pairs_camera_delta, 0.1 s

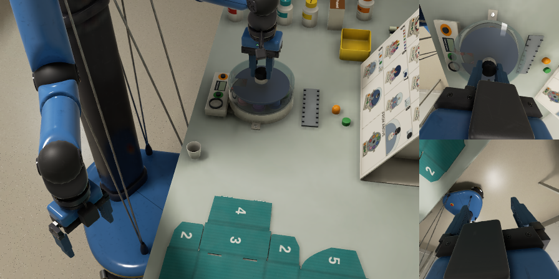R -246 187 1150, 5 66 75, -66 59 -48, 94. L 136 -178 1496, 6 66 75, 96 17 -23, 31. Base. Camera 1113, -5 -66 -75

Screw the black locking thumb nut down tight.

R: position x=+0 y=+0 z=+0 | L: position x=-1 y=+0 z=+0 rotation rx=+1.4 ry=+17.6 rz=+19.8 grip=-7 | base forward=+0 left=+0 turn_left=+0.0
